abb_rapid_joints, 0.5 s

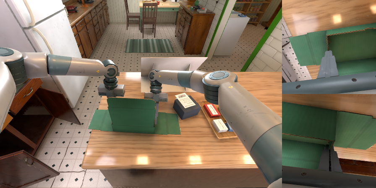R joints 80 5 -112 52 -53 98 43, 549 -42 43, -69 0 -72, 0 -100 0, 2. L joints 91 33 -111 95 -82 75 59, 589 189 78, -16 1 -99, 0 -100 -1, 0. Torso joints 851. Base. Camera 138 7 665, 71 5 -70, 7 -100 0
T_ROB_R: MoveAbsJ [80.0,5.4,-111.6,52.4,-53.1,97.5,42.9], vmax, fine, tool0;
T_ROB_R: g_MoveTo 1.6;
T_ROB_L: MoveAbsJ [91.4,33.2,-110.5,94.6,-82.2,75.2,58.8], vmax, fine, tool0;
T_ROB_L: g_MoveTo 0.0;
Set_torso [850.8];
Set_base [0.0,0.0,0.0];

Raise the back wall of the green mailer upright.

T_ROB_R: MoveAbsJ [80.1,6.1,-111.8,54.3,-54.1,95.2,43.6], vmax, fine, tool0;
T_ROB_R: g_MoveTo 0.5;
T_ROB_L: MoveAbsJ [90.1,32.6,-110.8,94.2,-81.3,75.7,58.8], vmax, fine, tool0;
Set_base [-0.1,0.1,0.0];
